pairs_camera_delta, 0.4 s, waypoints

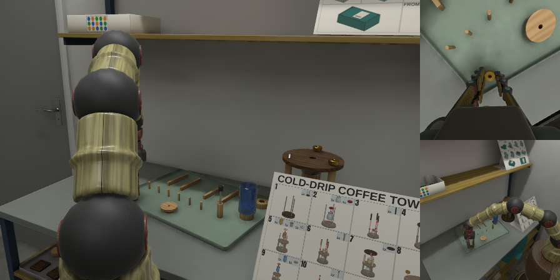R -281 197 1228, -3 96 29, 35 28 -89, 26. Base. Camera 1397, 2 -96 -28

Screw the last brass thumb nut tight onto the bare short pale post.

position x=+31 y=-65 z=-32 rotation rx=+0.2 ry=-5.7 rz=-1.8 grip=-8 | base forward=+0 left=+0 turn_left=+0.0
